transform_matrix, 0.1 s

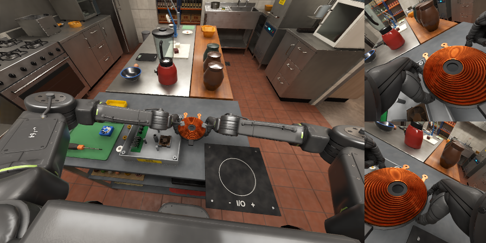R 499 -74 103, -2 29 -96, 100 -3 -3, 33, tips 8 8 104, 11 70 105, 6 36 61, -9 34 54, -18 33 49. L 498 63 102, -2 -29 -96, -100 -4 4, 33, tips 8 -8 104, 11 -70 105, 5 -37 61, -9 -34 54, -18 -33 49. Base. Head 6 51. Camera 130 7 624, 62 6 -78, 10 -99 0
right matrix: 0.036 0.999 -0.023 0.499 0.955 -0.028 0.294 -0.074 0.293 -0.033 -0.955 0.103; gripper: 0.033; thumb: 0.008 0.008 0.104; index: 0.011 0.070 0.105; middle: 0.006 0.036 0.061; ring: -0.009 0.034 0.054; little: -0.018 0.033 0.049
left matrix: 0.049 -0.999 -0.024 0.498 -0.958 -0.040 -0.285 0.063 0.284 0.037 -0.958 0.102; gripper: 0.033; thumb: 0.008 -0.008 0.104; index: 0.011 -0.070 0.105; middle: 0.005 -0.037 0.061; ring: -0.009 -0.034 0.054; little: -0.018 -0.033 0.049
base: 0.000 0.000 0.000
head: 0.100 0.899

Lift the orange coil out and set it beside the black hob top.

right matrix: 0.032 0.999 -0.023 0.510 0.955 -0.024 0.295 -0.131 0.294 -0.032 -0.955 0.104; gripper: 0.032; thumb: 0.013 0.008 0.104; index: 0.013 0.068 0.105; ring: -0.009 0.034 0.055; little: -0.017 0.033 0.049
left matrix: 0.043 -0.999 -0.022 0.509 -0.956 -0.035 -0.290 0.001 0.289 0.033 -0.957 0.104; gripper: 0.032; thumb: 0.013 -0.008 0.104; index: 0.013 -0.068 0.105; middle: 0.005 -0.037 0.062
